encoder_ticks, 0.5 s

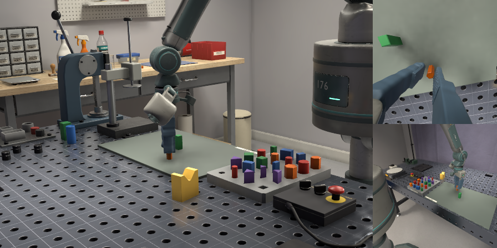R joints 9 68 80 1 31 7, 648 -101 43, 0 0 -100, 28 96 0, 23. Torso joints 404. Base. Camera 1148 1090 425, -41 -88 -24, -90 43 -4
2155,2825,2960,2054,2403,2123,23,404,0,0,2048

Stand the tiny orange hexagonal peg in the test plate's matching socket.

2157,2824,2962,2055,2402,2126,0,404,0,0,2048
